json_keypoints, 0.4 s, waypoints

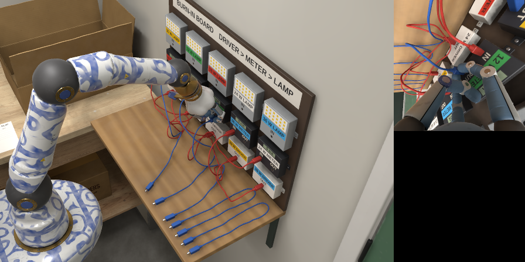R 617 -5 159, 51 1 -86, 86 3 51, 18, tips 0 28 100, 11 -1 142, -11 -1 142. Base. Camera 25 -831 1053, 40 61 -68, 85 -53 2
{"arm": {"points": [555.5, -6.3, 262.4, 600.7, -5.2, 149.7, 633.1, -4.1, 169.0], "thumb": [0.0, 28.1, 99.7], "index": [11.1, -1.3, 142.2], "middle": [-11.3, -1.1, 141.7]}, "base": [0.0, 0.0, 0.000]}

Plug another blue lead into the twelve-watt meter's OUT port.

{"arm": {"points": [557.7, -6.4, 261.3, 598.3, -5.6, 145.8, 640.2, -4.2, 170.9], "thumb": [0.0, 27.1, 98.6], "index": [20.4, 5.2, 141.3], "middle": [-21.2, 6.1, 141.4]}}
